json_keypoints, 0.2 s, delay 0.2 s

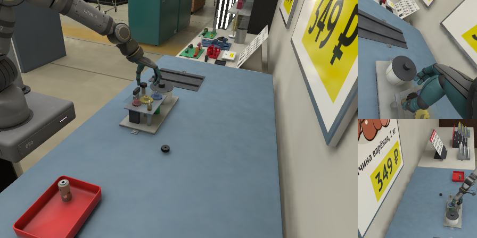R 421 325 120, 0 0 -100, 82 58 0, 49, tips 11 3 104, 18 64 105, 3 65 105. Base. Camera 759 -486 528, -20 81 -55, 95 29 9
{"arm": {"points": [420.8, 325.4, 240.0, 392.3, 305.5, 120.0, 448.7, 345.3, 119.9], "thumb": [10.8, 2.8, 104.2], "index": [18.1, 64.1, 105.2], "middle": [3.0, 64.6, 105.4]}, "base": [0.0, 0.0, 0.000]}

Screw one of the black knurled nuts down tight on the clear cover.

{"arm": {"points": [440.3, 326.2, 239.6, 416.5, 309.6, 119.6, 463.8, 342.9, 119.6], "thumb": [16.1, 14.8, 104.5], "index": [18.1, 64.2, 105.2], "middle": [3.1, 64.7, 105.4]}, "base": [-0.1, 0.1, 0.000]}
